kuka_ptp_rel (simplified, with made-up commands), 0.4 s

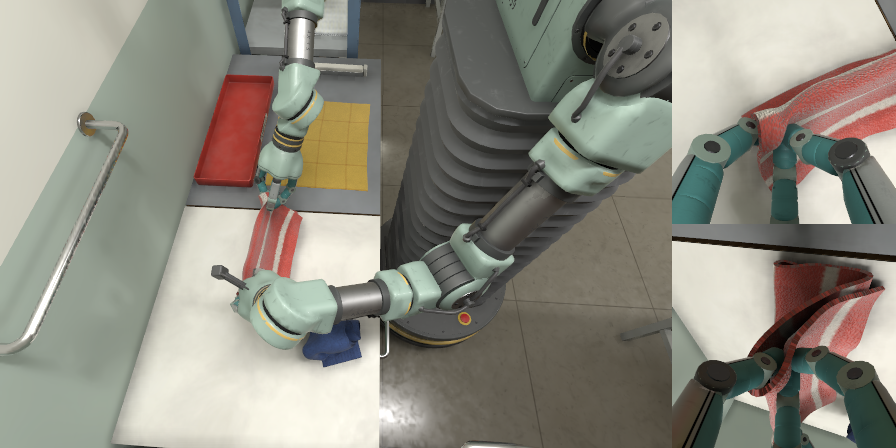R joints 81 2 -124 83 -139 42 130, 529 103 882, 33 35 -87, -83 55 -9, 1, tips 0 -6 147, 8 8 147, -5 7 147. L joints 19 15 16 89 76 -113 120, 541 309 881, 41 -39 -82, -3 -91 42, 0, tips 0 5 148, 11 -6 148, -5 -2 148. Torso joints 500. Base. Camera 371 530 1556, 1 -48 -88, -100 -1 -1

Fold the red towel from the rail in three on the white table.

R: PTP_REL {A1 8.32, A2 1.21, A3 1.20, A4 12.11, A5 -7.41, A6 8.92, A7 6.40}
R: GRIP(44.0)
R: SET_index({index_x 1.0, index_y 0.1, index_z 0.9})
L: PTP_REL {A1 -2.56, A2 0.79, A3 3.41, A4 13.45, A5 5.58, A6 -0.65, A7 2.52}
L: GRIP(50.2)
